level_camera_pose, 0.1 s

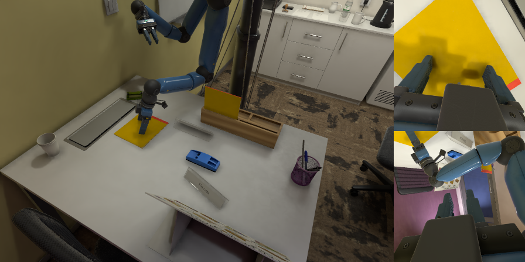R -206 509 1208, 42 47 -78, 88 0 48, 27. L -251 807 896, -32 94 -8, -23 0 97, 94. Base. Camera 1144, 2 68 73, 100 -3 0
R448627552542547422588500548027 L437702474468594492477500597094 B500500500

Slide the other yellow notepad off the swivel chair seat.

L440703482469595494481500598094
